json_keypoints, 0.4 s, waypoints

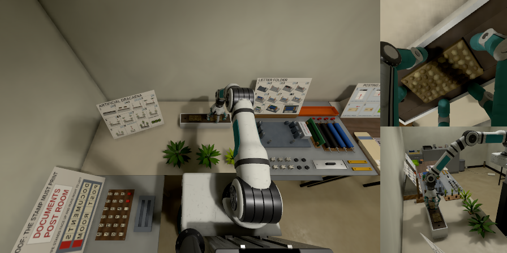R 718 -27 91, 0 0 -100, 100 1 0, 73, tips 0 -46 147, 61 -20 147, 26 36 147, -25 36 146, -61 -20 147. Base. Head 0 57. Camera 14 187 1048, 54 0 -84, 0 -100 0
{"arm": {"points": [718.3, -27.1, 210.8, 671.9, -27.8, 90.7, 764.9, -26.9, 90.8], "thumb": [0.0, -45.8, 146.9], "index": [61.0, -20.1, 146.7], "middle": [25.5, 35.6, 146.7], "ring": [-25.4, 35.8, 146.4], "little": [-61.0, -19.7, 146.6]}, "base": [0.0, 0.0, 0.000], "head": [-0.001, 1.000]}

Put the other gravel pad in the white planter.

{"arm": {"points": [718.4, -27.4, 213.3, 660.9, -28.3, 93.3, 775.9, -27.2, 93.3], "thumb": [0.0, -56.8, 146.1], "index": [64.5, -21.2, 146.7], "middle": [32.1, 44.3, 146.5], "ring": [-31.9, 44.4, 146.1], "little": [-64.0, -20.6, 146.6]}, "base": [-0.1, 0.0, 0.000]}
